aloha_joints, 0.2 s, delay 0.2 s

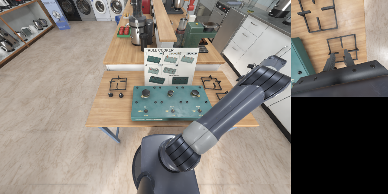R joints 53 58 38 4 81 -58, 455 -496 122, 8 1 -100, 8 -100 -1, 31. Torso joints 461. Base. Head 0 55. Camera 13 151 656, 57 0 -82, 0 -100 0
[0.924, 1.017, 0.667, 0.075, 1.418, -1.012, 0.28, 0.461, 0.000, 0.000, 0.000, -0.002, 0.959]

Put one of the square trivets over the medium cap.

[0.897, 1.118, 0.558, 0.005, 1.455, -0.866, 0.23, 0.461, 0.000, 0.000, 0.000, -0.001, 0.957]
